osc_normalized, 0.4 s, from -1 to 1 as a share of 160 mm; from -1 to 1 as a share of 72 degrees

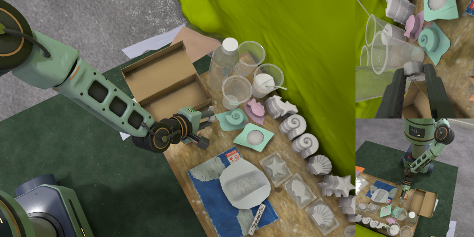R 668 58 117, 81 -1 -58, -49 -55 -68, 23. Camera 462 -105 903, 14 25 -96, 88 -48 0

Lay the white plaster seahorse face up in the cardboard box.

[0.050, 0.513, 0.032, -0.425, -0.040, 0.286, 0.50]
